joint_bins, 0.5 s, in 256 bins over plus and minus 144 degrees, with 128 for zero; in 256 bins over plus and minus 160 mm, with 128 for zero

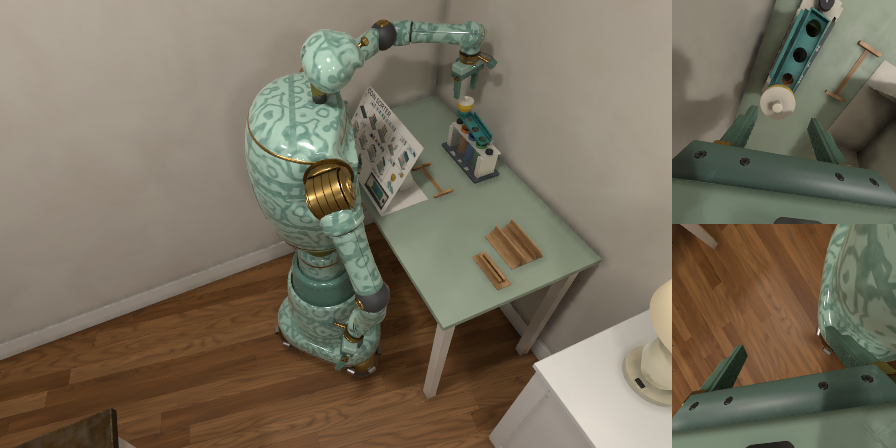R joints 25 26 -124 52 -121 30 -117, 22 -298 480, -41 -5 -91, 20 97 -15, 110. L joints 100 47 -95 67 125 -106 -7, 582 387 1035, 4 1 -100, -86 -50 -4, 70. Torso joints 351. Base. Camera 70 -940 1956, -1 64 -77, 99 -9 -8

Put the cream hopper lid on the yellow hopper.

128 128 128 127 129 128 127 255 134 135 126 143 132 125 138 163 129 128 128 128
